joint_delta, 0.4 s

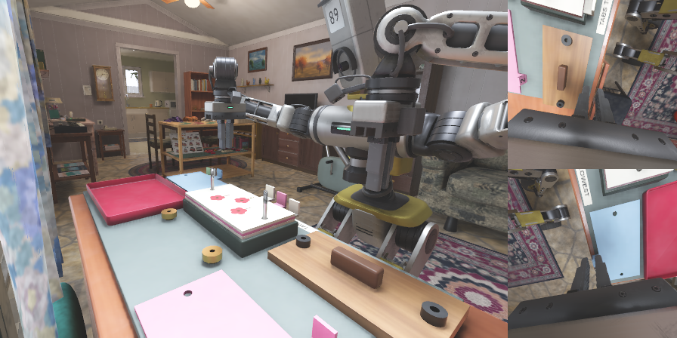R joints 112 61 -85 118 112 -107 -31, 351 -248 141, 0 0 -100, 100 2 0, 12. L joints 124 56 -99 117 116 -99 -27, 352 215 143, 0 0 -100, -100 -1 0, 12. Torso joints 237. Base. Camera 741 407 255, -59 -77 -24, -80 60 2

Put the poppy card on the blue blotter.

R498317492454513555630500 B500500500
